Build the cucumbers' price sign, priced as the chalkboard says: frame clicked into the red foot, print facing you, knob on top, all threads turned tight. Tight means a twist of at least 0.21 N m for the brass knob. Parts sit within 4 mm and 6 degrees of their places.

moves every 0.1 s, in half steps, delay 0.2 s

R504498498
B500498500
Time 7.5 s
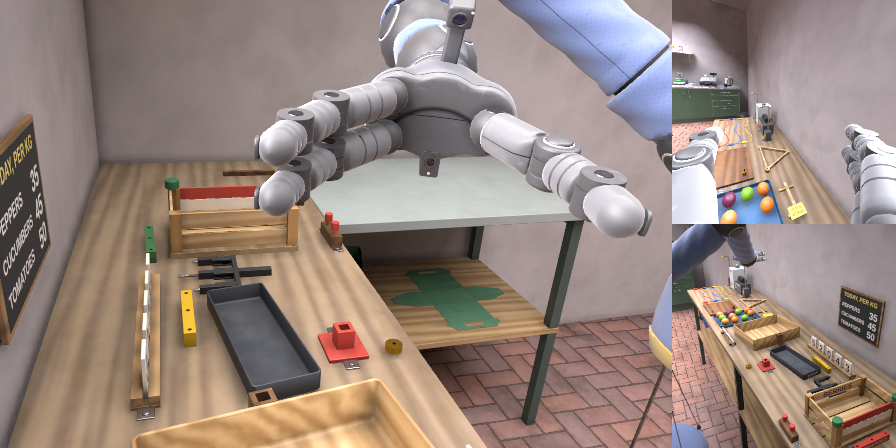C522 R515522323486513402401496514152t500408677i515590678m485590678e544462503

B501493499
B502487498
B503481496
B503474495
B504468495
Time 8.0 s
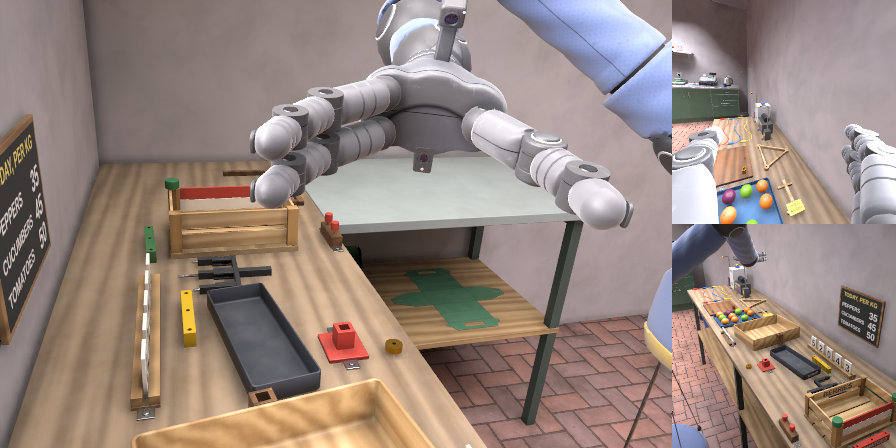C522 R514522327485513402401496514152t500408677i515590678m485590678e543462507

B505463494
B506458492
B506454492
B506451491
B507448491
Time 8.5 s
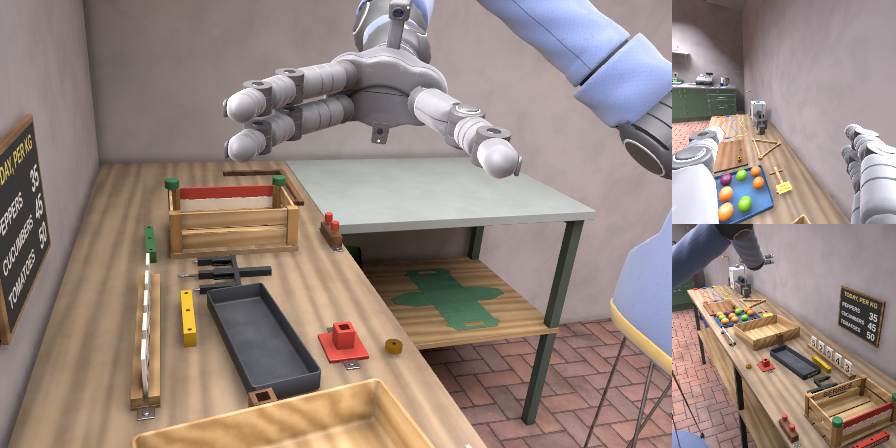C522 R506522350483513402401496517152t500408677i515590678m485590678e540462528

B507446491
B507446490
R503498497 B507446490
B507446490
B507447491
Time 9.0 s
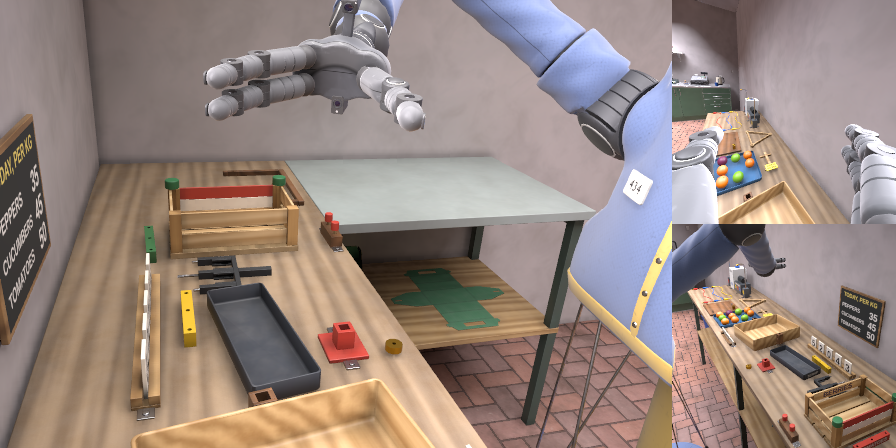C522 R495522385480513403402496520152t500408677i515590678m485590678e536462559

B506450491
B506453491
B506457492
B505461494
B504466494
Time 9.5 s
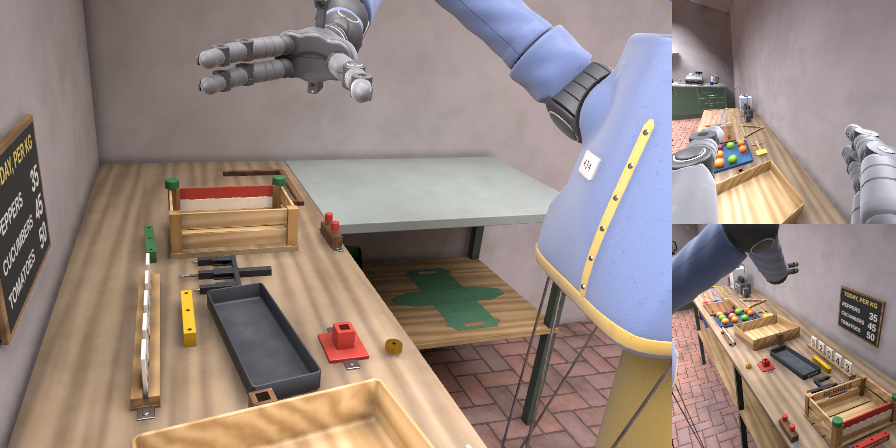C522 R486521417476513404403496523152t500408677i515590678m485590678e533462591

B504472495
B503479496
B502485497
B501491499
hold
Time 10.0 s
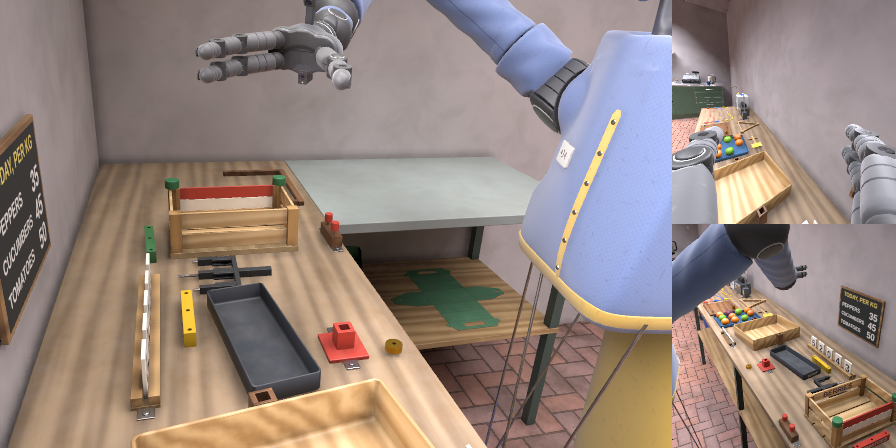C522 R481522436474513404403496525152t500408677i515590678m485590678e531461610

hold
hold
hold
hold
R498508510500502489500t500505500i500495500m500495500
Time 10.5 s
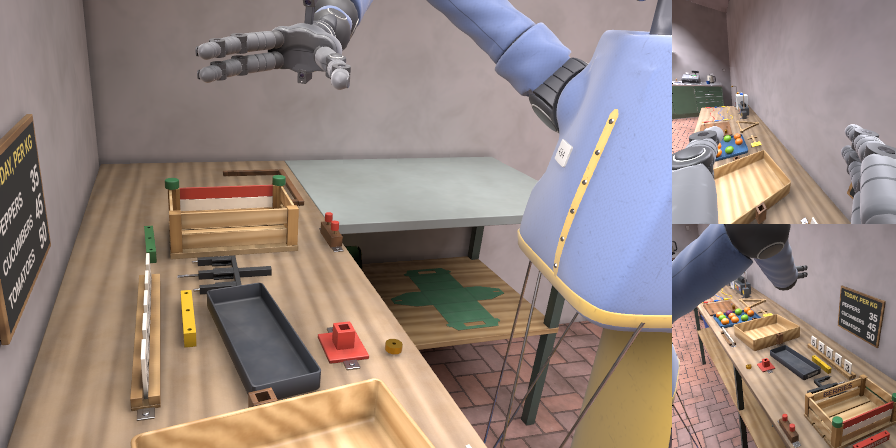C522 R481522437474513404403496525152t500408677i515590678m485590678e531461613

R491520519500504476500
R482532534502510458500e496542547
R477544547503514442500t500503501i500498501m500498501e497554560
R474550555503518431500t500518505i500486504m500486504e498560562
R473548553503524427500t500505502i500496501m500496501e505542548
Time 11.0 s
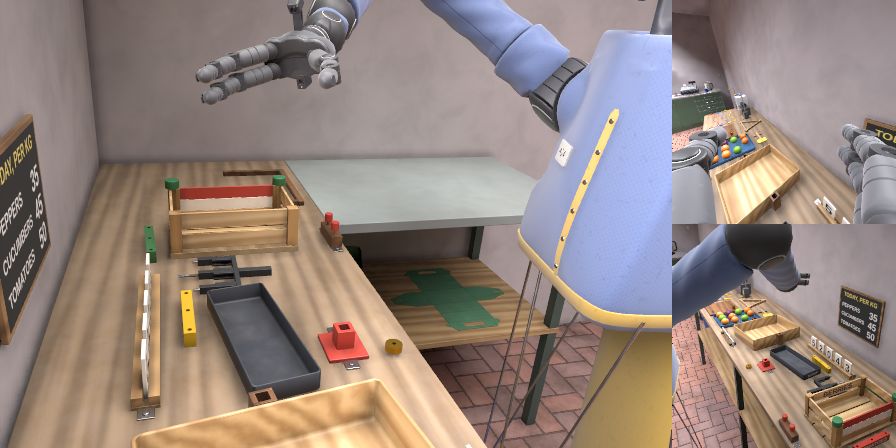C522 R478528443473520406407519530149t500413677i515585678m485585678e531466618

R475548548503528427500t500520504i500484503m500484503e511518530
R478544544503530427500t500491496i500506497m500506497e512502519
R477542543504534429500t500506500i500496500m500496500e510498513
R475542543503538431500t500487496i500510497m500510497e508498509
R477540543501540432500e506498504
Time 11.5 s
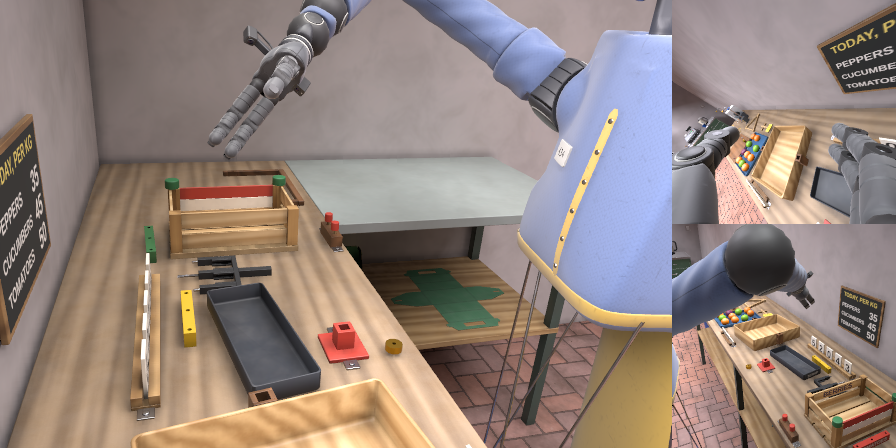C522 R470542458472540413450572549129t500424680i515576681m485576681e532474629

R479538542502544434500
R481538541504546437500
R480538539504550439500e497494493
R479538537503552440500e495494489
R479536537502554443500e494496487
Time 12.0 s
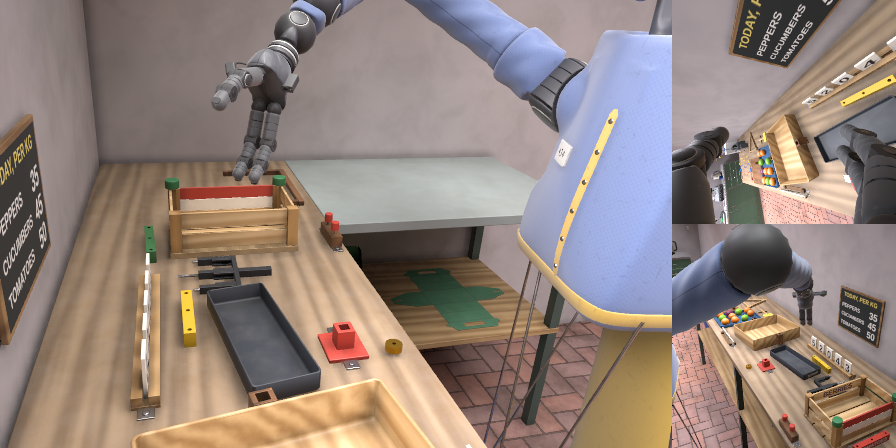C522 R463554471471559425523580555145t500416677i515583678m485583678e534474630

R480538539501558447500e492498486
R480538539502560449500e488496483
R479538537501562452500e485498480
R479538537502564454500e483500477
R480538539503566457500e483502475
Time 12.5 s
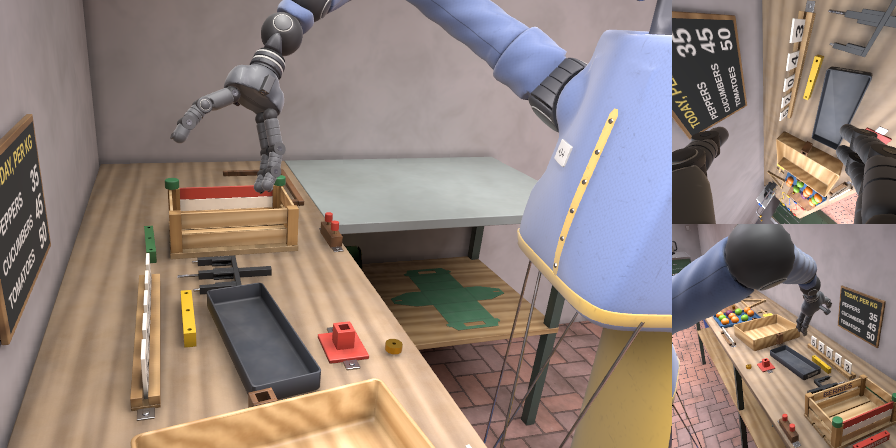C522 R456566483470575441582552524145t500415677i515583678m485583678e532472627

R478538540503568462500e480504474
R478542540502570464500e477506473
R478542540501572467500e477508471
R477544543503572471500e475512472
R476544545502574473500e474514470
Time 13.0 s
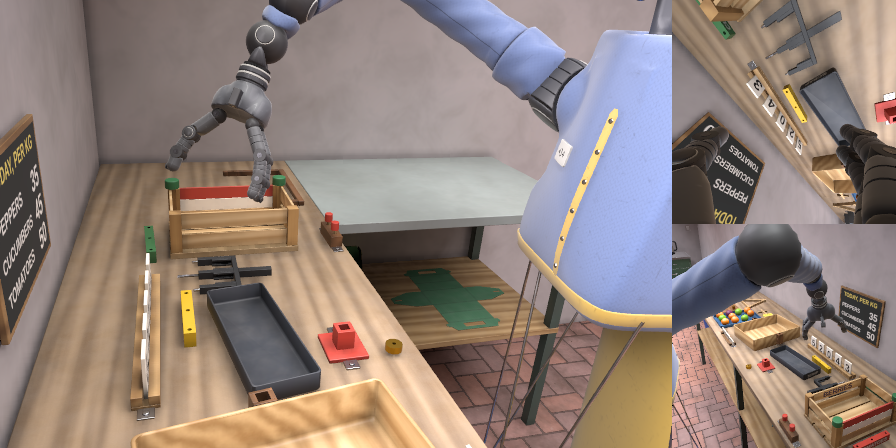C522 R449578495470587460592516465145t500415677i515583678m485583678e527473621

R476550545503576477500
R476554545503576481500
R477562538503574486500e463530466
R483566531502568488500e463532464
R492554517503550492500e469528468
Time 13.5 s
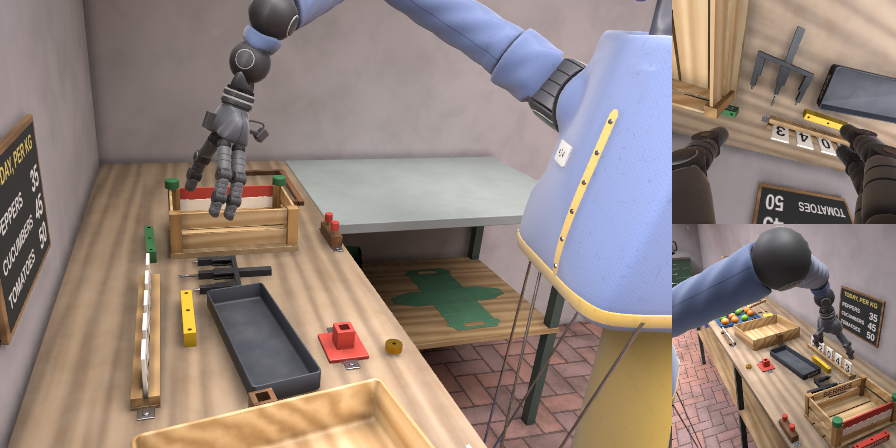C522 R442592508471594482548498412145t500415677i515583678m485583678e520477614

R500538504503530497500e478520475
R502518499502514499500e488514488
hold
hold
hold
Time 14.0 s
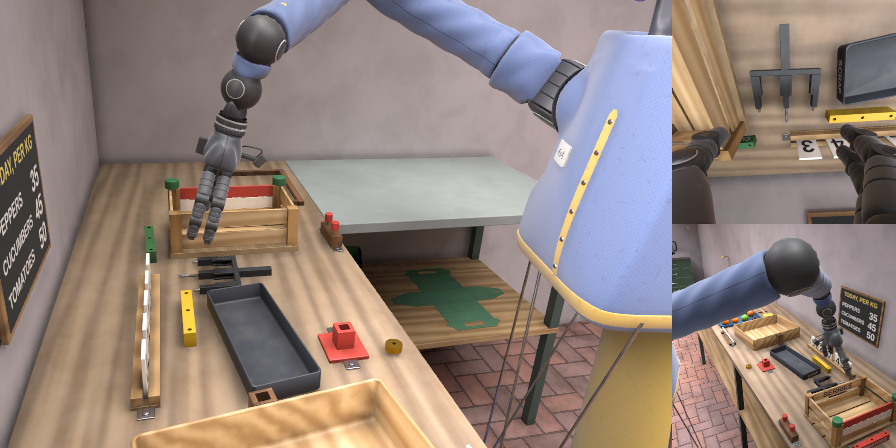C522 R440604512472596492516497401145t500415677i515583678m485583678e514483607

hold
hold
R503496497
R505494496
hold
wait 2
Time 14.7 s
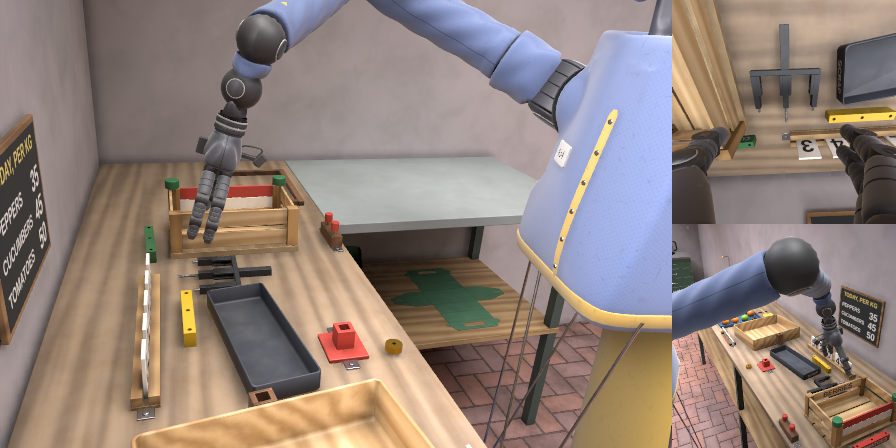C522 R440604512472596493516497401145t500415677i515583678m485583678e514482606

R499506498
R498518494
R492538492
R489552490
R492560491501500502500e476536484
R494556492e479534487
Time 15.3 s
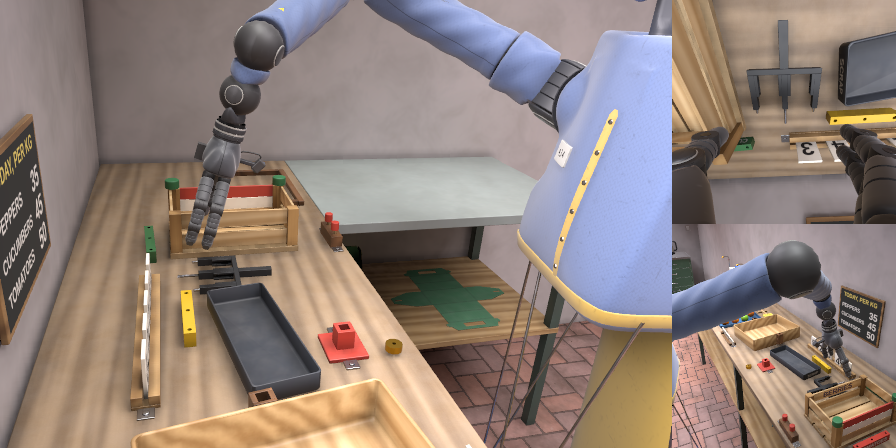C522 R439608511472596493516497401145t500415677i515583678m485583678e512485605

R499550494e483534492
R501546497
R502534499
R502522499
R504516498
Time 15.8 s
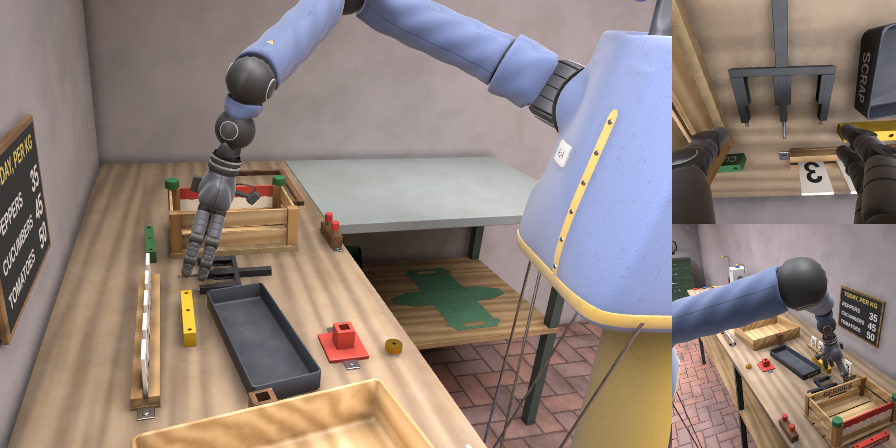C522 R437624510471596493516498401145t500415677i515583678m485583678e507494602

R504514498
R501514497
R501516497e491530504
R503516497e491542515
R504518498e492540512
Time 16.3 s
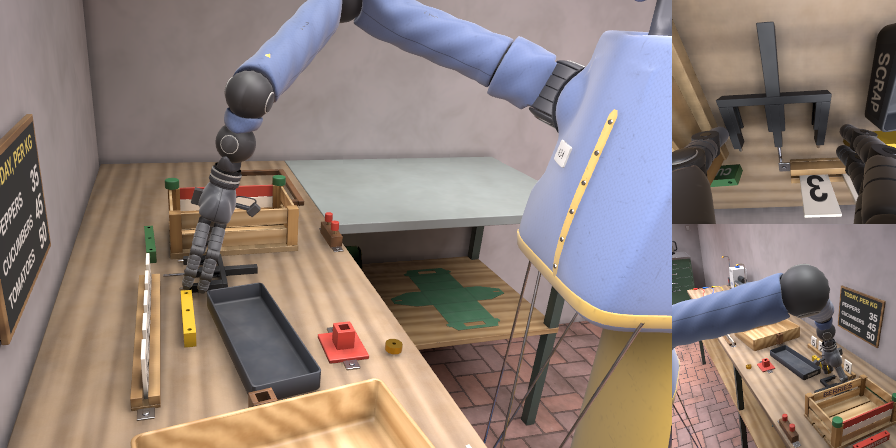C522 R437630510471596493516498401146t500415677i515583678m485583678e505498601

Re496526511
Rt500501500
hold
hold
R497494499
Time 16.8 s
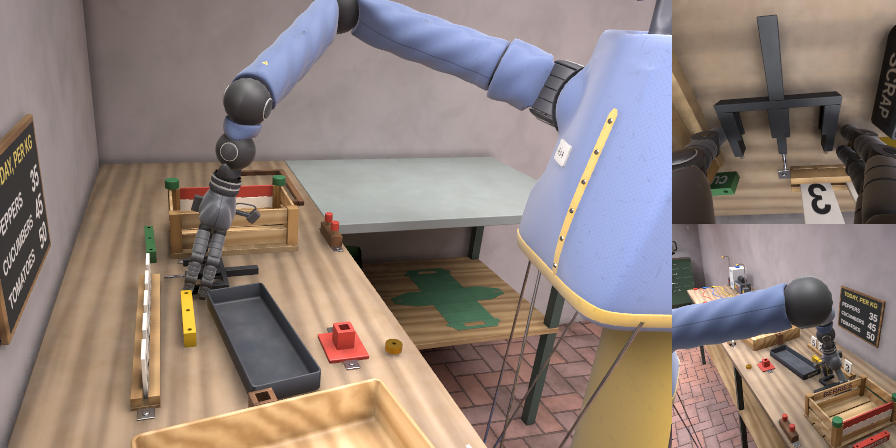C522 R437633510471596493517498401146t500415677i515584678m485583678e504504603

R492490497500498500500
R477490492500494500500
R467494490501492502500
R475502491501494502500
R489506494
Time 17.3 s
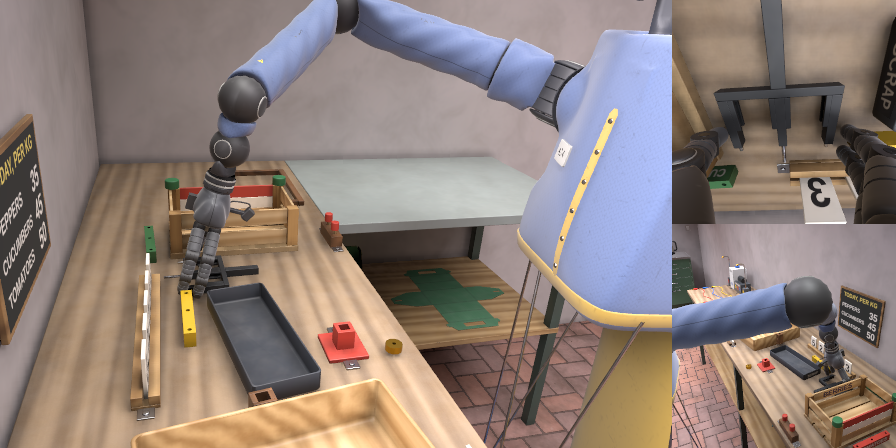C522 R433632509472596492519498402146t500415677i515584678m485583678e504504603

hold
R502498499500500500500
hold
hold
Rt500504500i500496500m500497500
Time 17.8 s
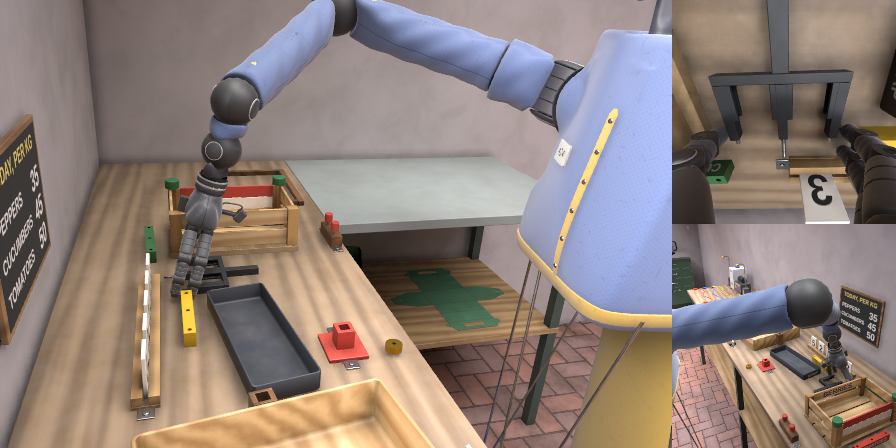C522 R430633508472595491521498402146t500415677i515584678m485583678e503505601

Rt500512500i500488500m500489500
Rt500512500i500488500m500489500
Rt500510500i500487500m500489499
Rt500498501i500498501m500502500
Ri500497502
hold
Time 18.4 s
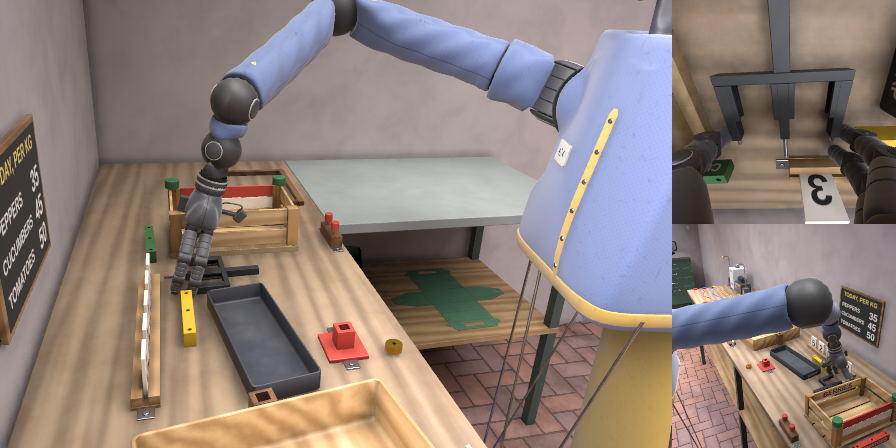C522 R430633508471595492521498402129t500422676i515578677m485570678e503505601

Rt500505501i500495501m500498500
hold
hold
hold
R502486499i500494501
R502466499
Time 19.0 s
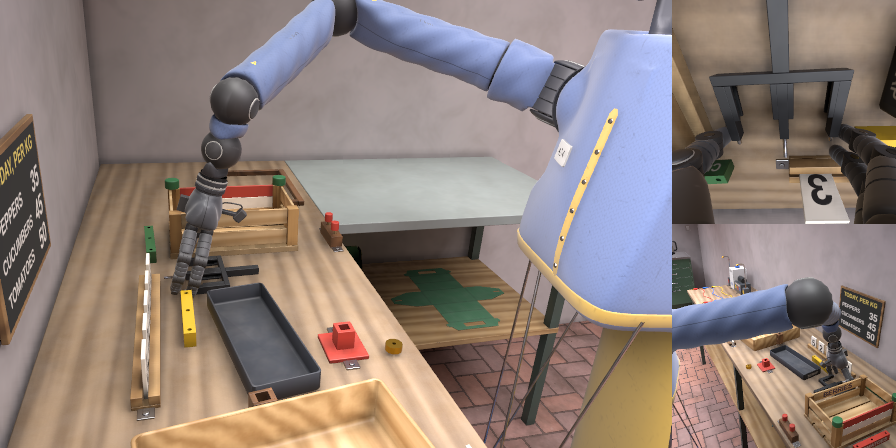C522 R430633508472595491521498402132t500421677i515578678m485573678e503505601

R506438498e513466505
R511416500e518452507
R516404502e523450512
R521402504e525452518
R530404509e529452522
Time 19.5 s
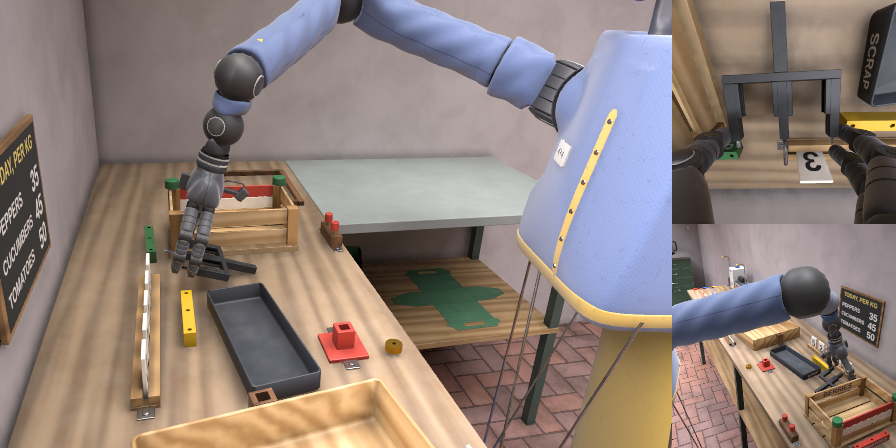C522 R432618509471595491521498402131t500421677i515577677m485572678e506498603

R537402510e533450525
R547404513e536452528
R554406514e539452531
R556410515e539456531
R551418513e538460527
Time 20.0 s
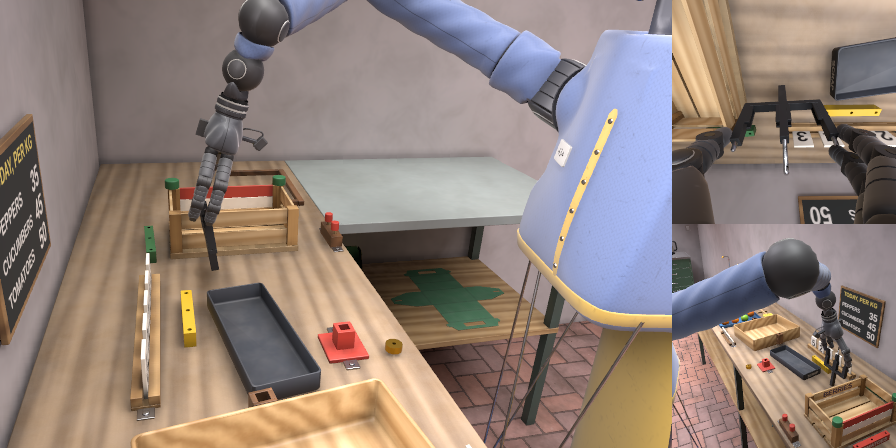C522 R442593512471595491521498402131t500421677i515577677m485572678e515483610

R536440508
R523462503
R511482500
hold
R504498498
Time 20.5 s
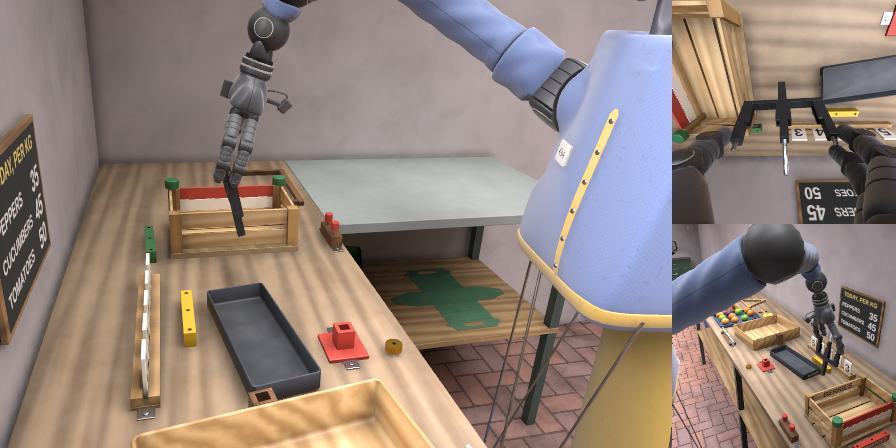C522 R452577515471595491521498402131t500421677i515577677m485572678e524473616

hold
hold
hold
R512496488t500507501i500491502m500496501
R526496474t500513502i500487502m500492501
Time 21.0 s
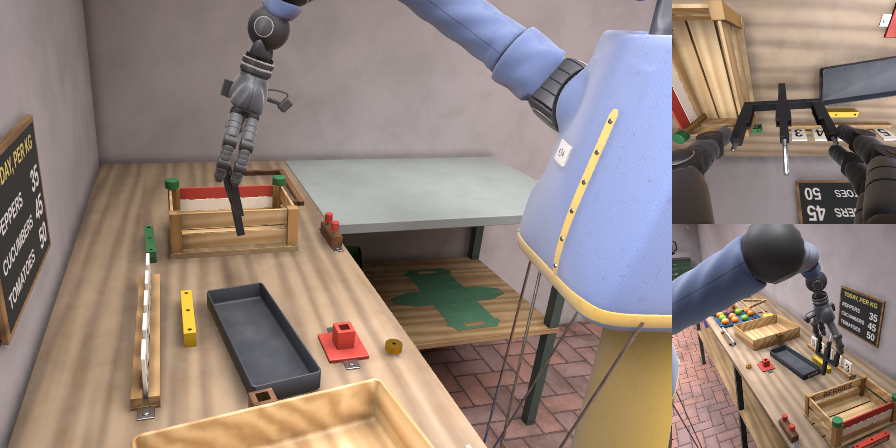C522 R452577515471595491521498402131t500421677i515577677m485572678e525473616

R547496453499500503500t500517502i500483502m500489501
R564496436498500505500e493488475
R574496425498500505500t500517502i500480503m500493501e491484463
R577498421497502503500i500478502m500496500e488484457
R579498420497502503500i500478503e488484453
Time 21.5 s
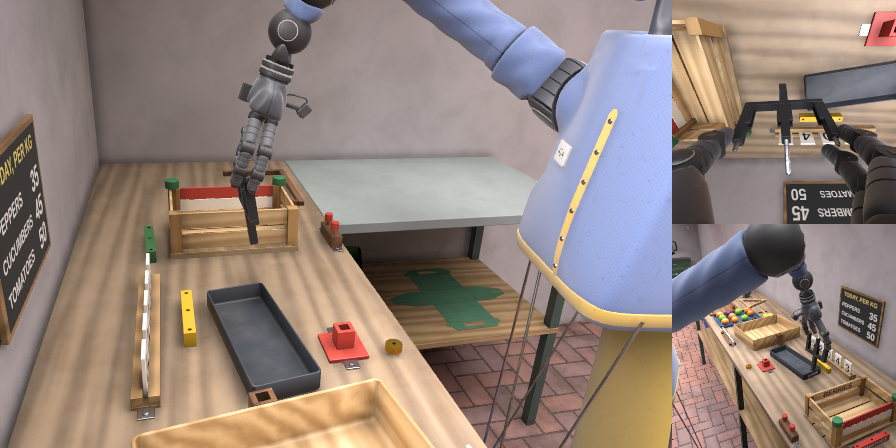C522 R463576504469595491521497402123t500424677i515579677m485562679e524470612

R578496423497500503500e489484448
R580498422496500506500e488482442
R579498420496502506500e488480436
R581498420497500503500e489480429
R579498420497500503500e491480423
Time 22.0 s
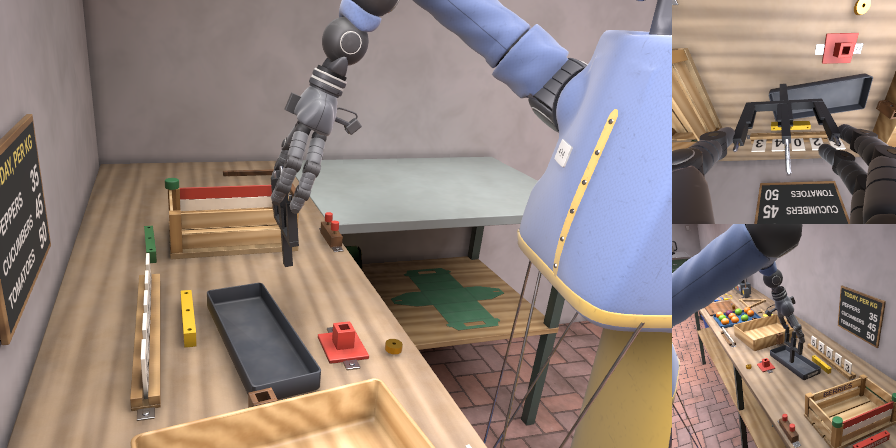C522 R484577483464592489520496402122t500425677i515579677m485559680e521464596

R578498423495502504500e495480417
R579502425497500503500e497482412
R571516428497500503500e494492409
R561532439497500503500
R538534462
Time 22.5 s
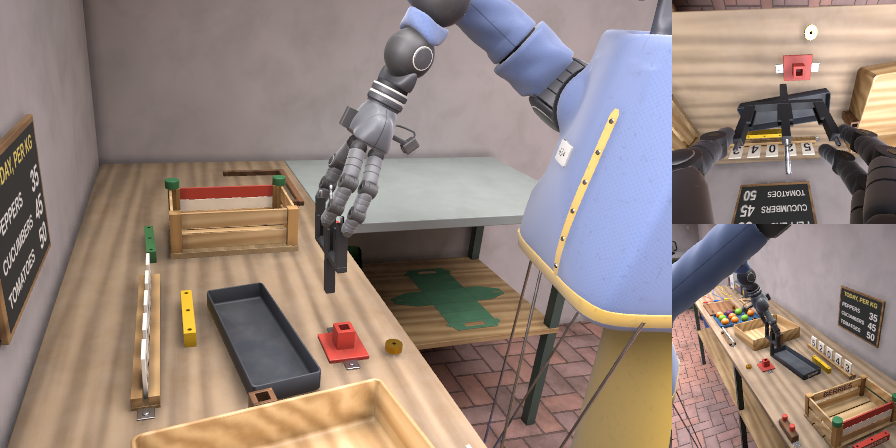C522 R505577461460591487519494402122t500425677i515579677m485559679e520456571

R517530484498500501500
R506518498
hold
hold
hold
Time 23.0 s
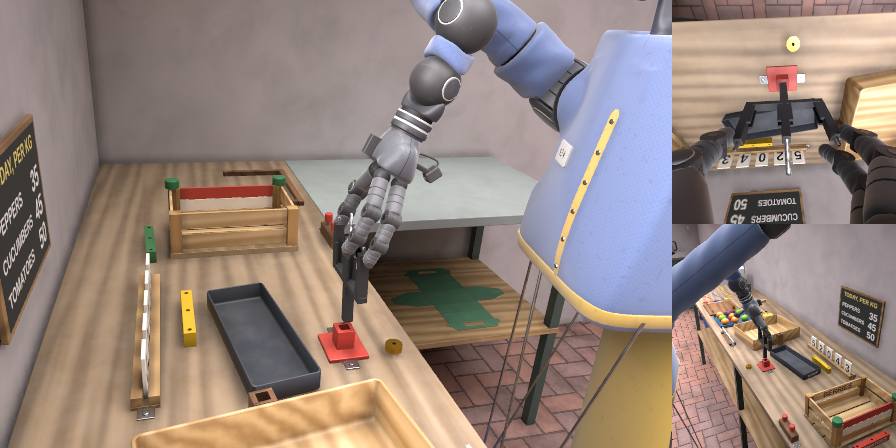C522 R511585455458590485518493402122t500425677i515579677m485559679e517459557

R503502497502500504500
R502506495502500506500
R502510495
R503512497t500514501i500477503
R502516499
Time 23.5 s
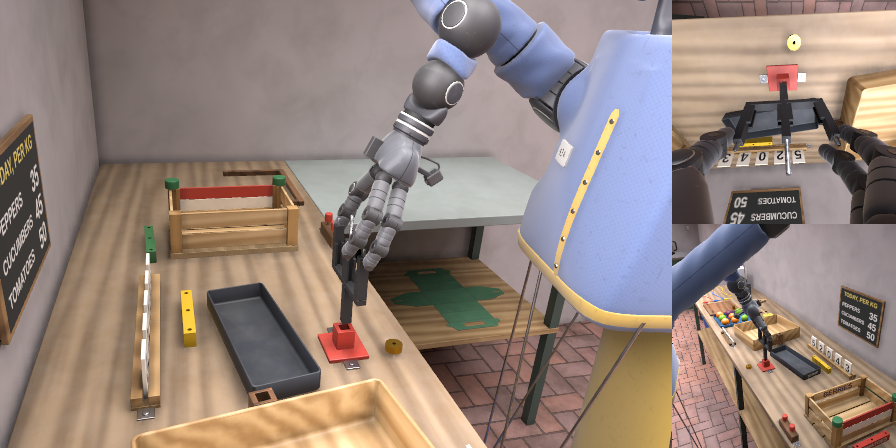C522 R512586454456589486519494402122t500425677i515579677m485559679e517458555

R502520499
R504528498
R504532498e486520488
R502528499
R502520499
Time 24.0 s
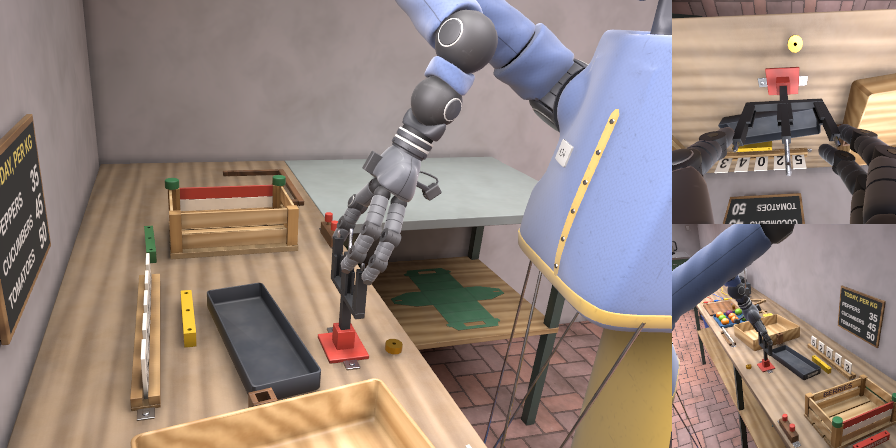C522 R512593454456589486519494402122t500425677i515579677m485559679e515462552

R504510498
R504502498
hold
hold
Rt500511502i500482503
Rt500504501i500494501
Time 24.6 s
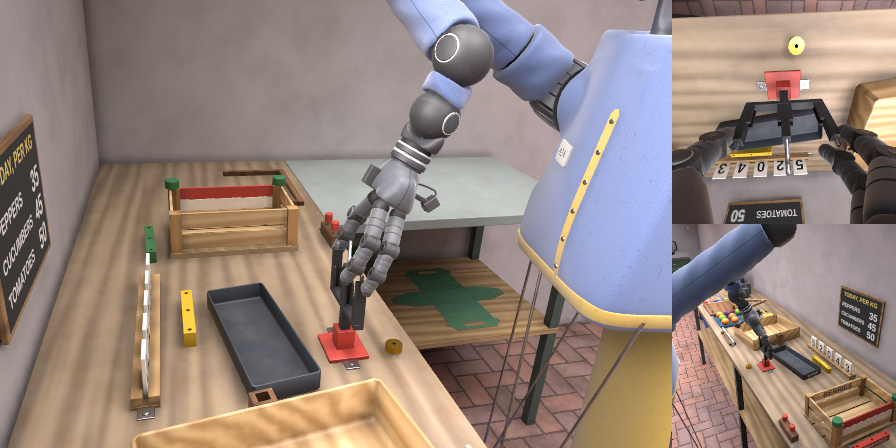C522 R512597454456589486519494402123t500423677i515580677m485559679e513465550

Rt500499500i500501500m500501500
Rt500498500i500502500m500503500
Rt500497500i500503500m500504500
Rt500496500i500504500m500505500
Rt500491500i500510501m500521500
Ri500507501m500522499
Ri500501501
Rt500499500i500495501m500507498
Rm500503499
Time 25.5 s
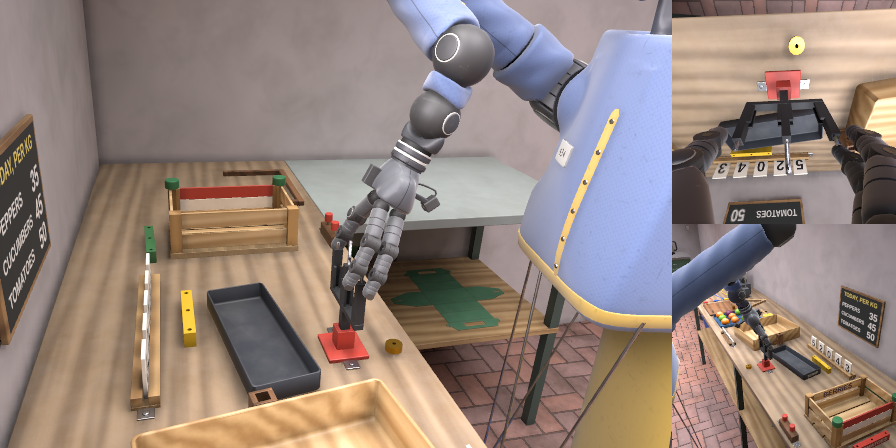C522 R512597454456589486519494402150t500413676i515590677m485580680e513465550

hold
hold
R501490497
R501480497
R502466499
R504458498
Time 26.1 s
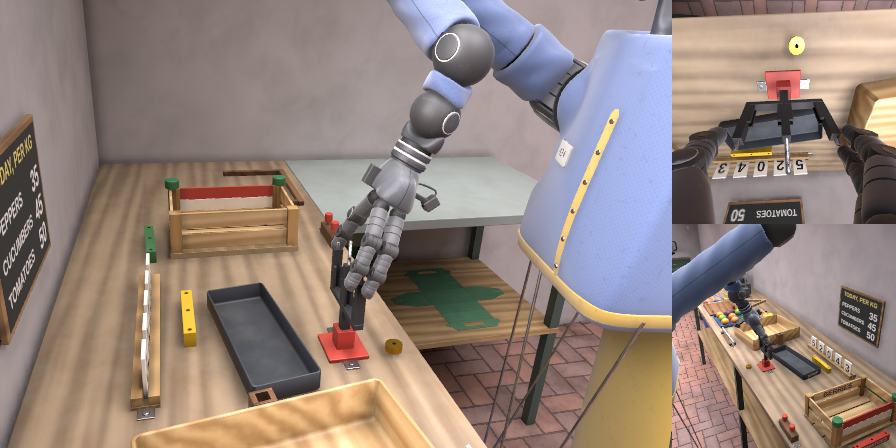C522 R511596454456589486519494402149t500413676i515585678m485585678e513464550

R504462498
R501474497e512486512
R501488497
hold
hold
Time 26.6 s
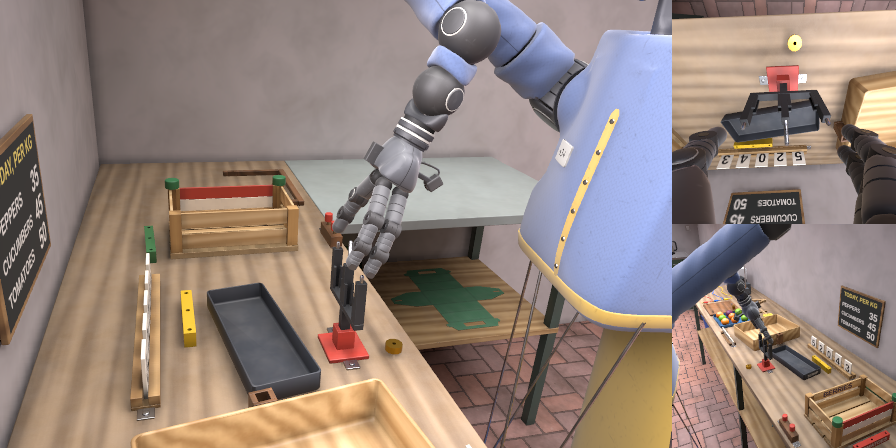C522 R512588454456589486519494402149t500413676i515585678m485585678e517459554

hold
hold
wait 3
R502498499506490499500t500509500i500492500m500492500
R501500497514476496500t500512500i500488500m500488500
R500502496523454492500t500511500i500489500m500489500
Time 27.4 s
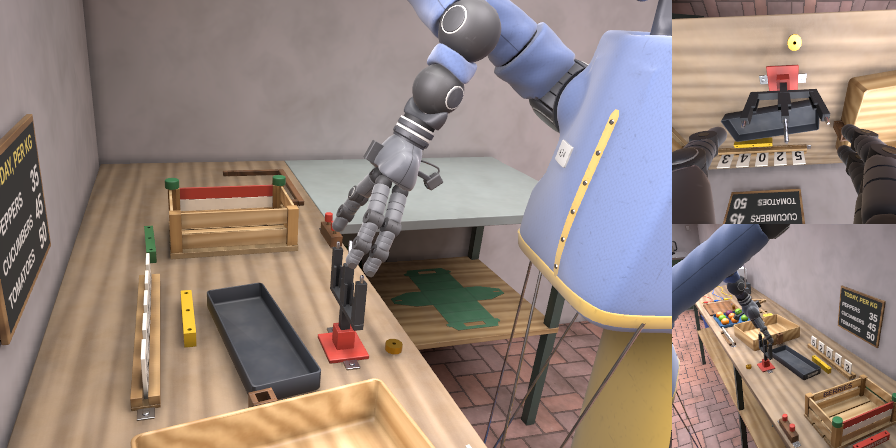C522 R512588454456589486520495402149t500413676i515585678m485584678e517459554

R500504496533436490500t500507500i500489500m500489500e492508517
R500506496534426488500t500505500i500489500m500489500
R502508495531424487500t500505500i500489500m500489500e494508507
R500512496529422486500t500506500i500489500m500489500e493510505
R499518494525422483500t500508500i500489500m500489500e490512498
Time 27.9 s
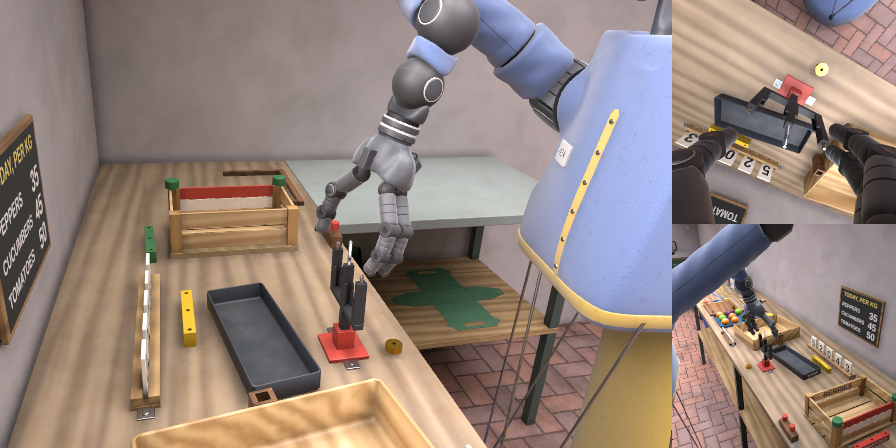C522 R511589454471595491567514427116t500428677i515566678m485566678e516460556

R498532496523420482500t500508500i500489500m500489500e496504486
R500546496518416481500t500509500i500489500m500489500e494508476
R502560495514420481500t500509500i500488500m500488500e482528473
R500572496510430483500t500509500i500488500m500488500e473544472
R498572496506450489500t500509500i500488500m500488500e473546472
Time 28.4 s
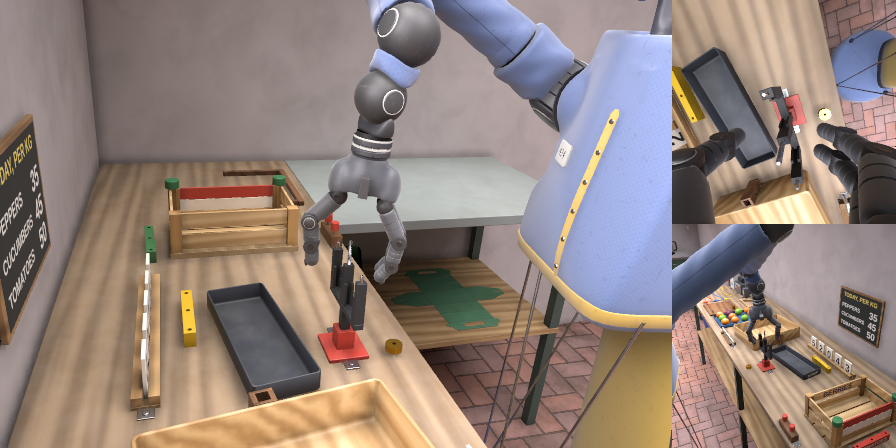C522 R511599453492600497600508498088t500439677i515550678m485550678e515462553

R502560499502476495500t500509500i500488500m500489500e477540482
R502542499t500511500i500495500m500494500
R504532498t500512500i500495500m500495500
R504524498t500512500
R504532498t500504499i500495499m500495499
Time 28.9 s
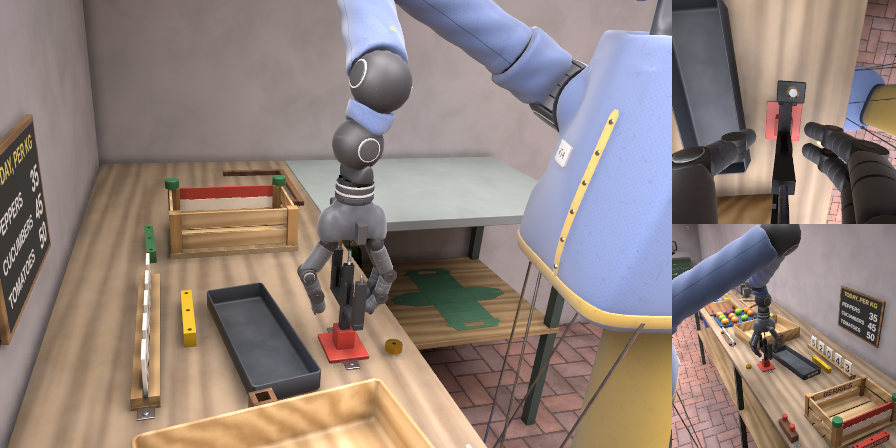C522 R511615453500600500596500528059t500454677i515536678m485535678e509472546

R502534499t500516495i500485496m500486496
Rt500504499i500497499m500498499
Rt500516497i500491498m500491498
Rt500496503i500508502m500508502
Rt500496502
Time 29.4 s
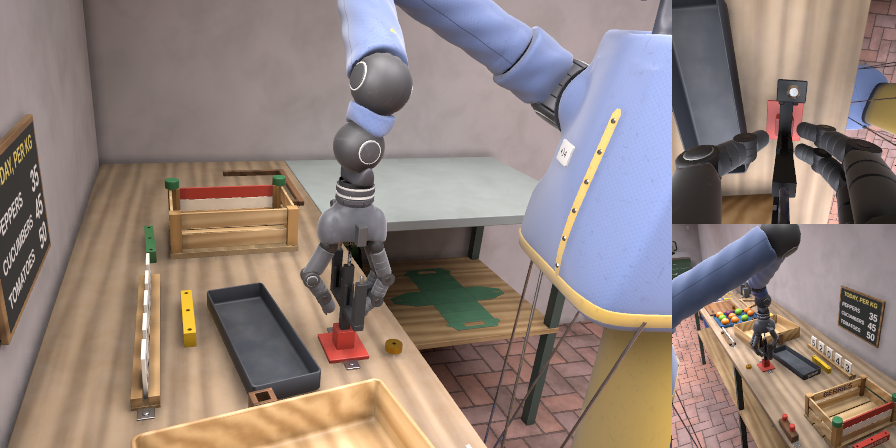C522 R511615453499600499596501528035t500469675i515526676m485526676e508473546

R504526500
R504512500
R504486500e507488501
R504452500e519466509
R506418498e528450519
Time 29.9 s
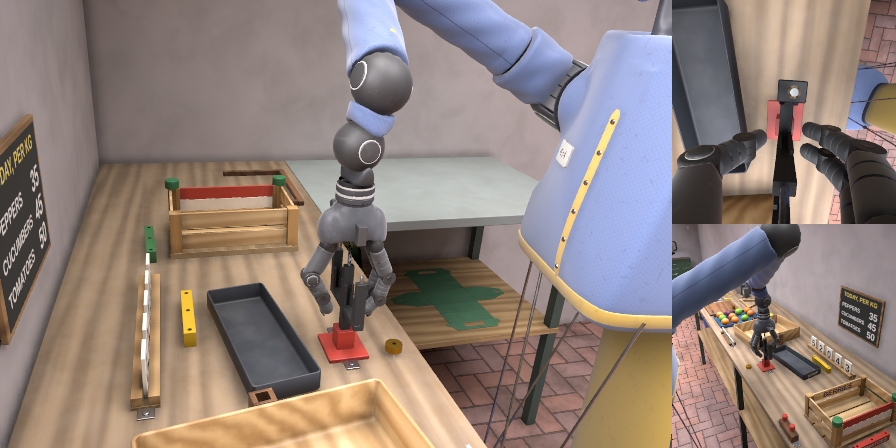C522 R511615453499600500596501528044t500466677i515533678m485533678e508473546

R506400499e534444523
R504398498
R501402497
R486412502499500503500
R462426508492500512500e532462543
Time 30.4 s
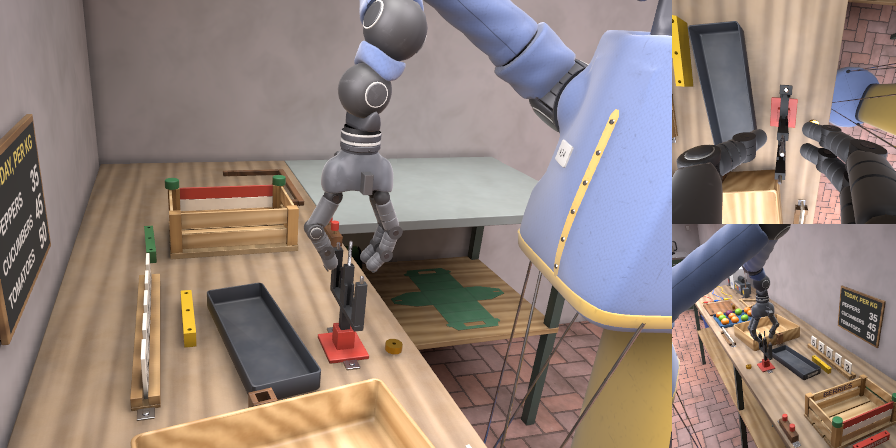C522 R512592453499600500596501528044t500466677i515533678m485533678e516460552

R438450513487500521500e522476556
R425482519483500527500e505500561
R415508521481500528500e491516560
R407516522483500527500
R405518521488500523500
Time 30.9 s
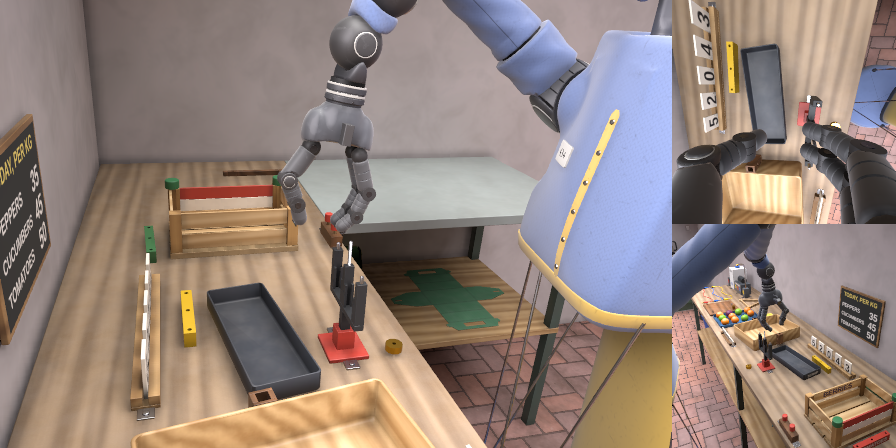C522 R496579457483598489594519527044t500466677i515533678m485533678e523452564

R405518521496500515500e482530525
R402516520500502511500e483526512
R403516518e480528504
R402516520502500506500e477530503
R403516522502500506500e478532501
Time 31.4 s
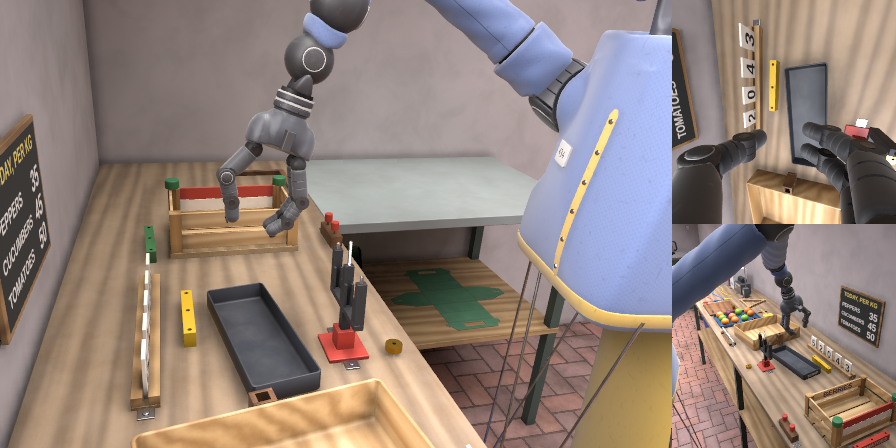C522 R469584463469594483591534525044t500466677i515533678m485533678e519458574

R402518520503502503500e477532492
R400516521504502500500e476532480
R403520518507500497500e473534472
R406530519508500494500e469542463
R418542516506502493500e468548461
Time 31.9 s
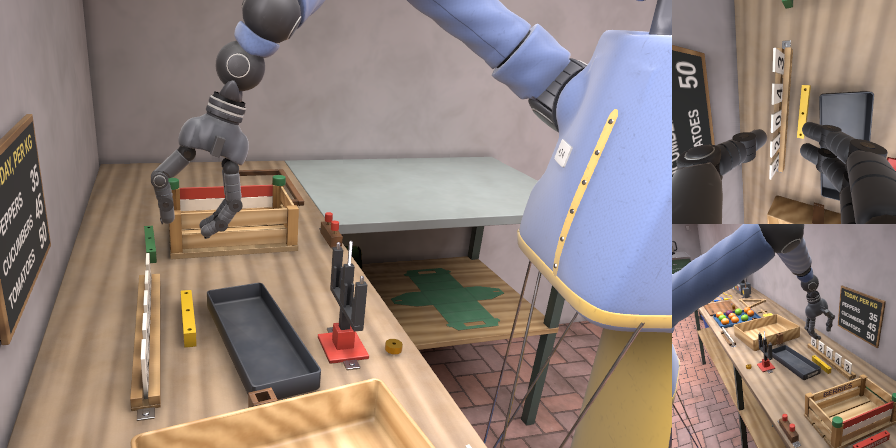C522 R441589469469594486591533526044t500466677i515533678m485533678e514465572

R436560512505502496500e467554469
R460558508502500499500e472548480
R484544503
R500524500
R504508498
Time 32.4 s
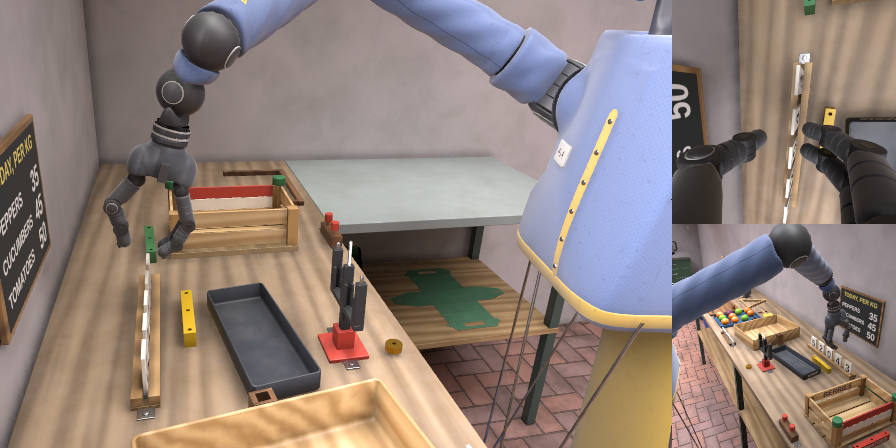C522 R422602473475596490592527527044t500466677i515533678m485533678e506477563

hold
hold
R501502497501500497500t500505500i500495500m500495500e491518495
R501506497503500492500e485530491
R501514497506500484500t500505500i500495500m500495500e479542476
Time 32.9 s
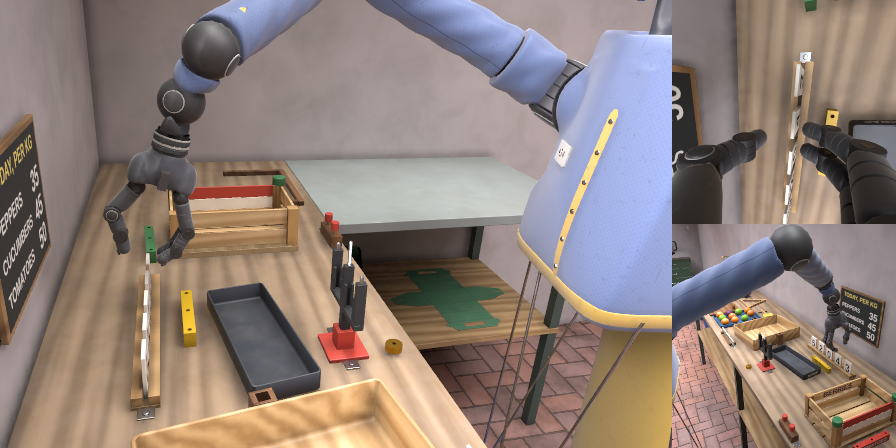C522 R422605473474596490592528527044t500466677i515533678m485533678e505479563

R499520498508500479500t500505500i500495500m500495500e478542455
R501530497510500474500t500505500i500495500m500495500
R502532495510500474500t500505500i500495500m500495500
R502536495507500482500t500505500i500495500m500495500
R501536497504500489500t500505500i500495500m500495500e482550462
